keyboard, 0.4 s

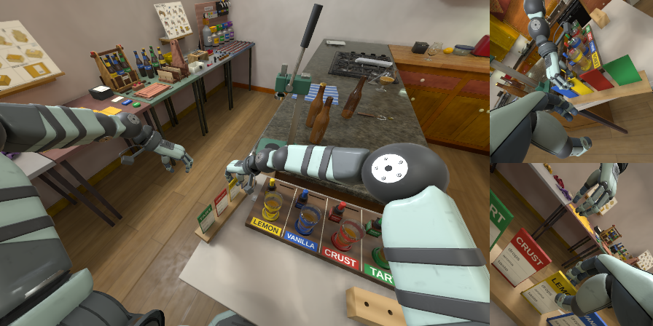R -39 518 413, -10 99 7, -82 -12 56, 16, tips 13 24 104, 20 53 105, 5 53 105, -9 34 56. L -223 453 414, 0 100 -1, -99 0 -13, 37, tips 13 -15 104, 20 -64 105, 5 -64 105, -9 -34 55. Base. Camera 641, 0 71 70, 100 0 0

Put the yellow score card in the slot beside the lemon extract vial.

R> x11 thumb 0 2 0 index 0 -6 0 middle 0 -5 0
